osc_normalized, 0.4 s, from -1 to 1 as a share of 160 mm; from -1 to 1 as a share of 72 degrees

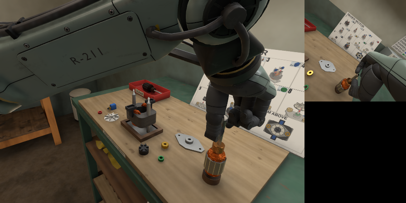R 747 -125 150, 6 3 -100, 93 36 6, 10, tips 22 36 128, 23 77 130, 8 53 89, -14 49 80. Camera 524 -346 350, 27 86 -43, 96 -29 2

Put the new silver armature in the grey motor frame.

[0.000, 0.000, -0.015, 0.001, 0.002, 0.000, 0.87, 0.002, 0.019, 0.001, 0.001, -0.019, 0.000, 0.000, 0.000, 0.000, 0.000, 0.000, 0.000]
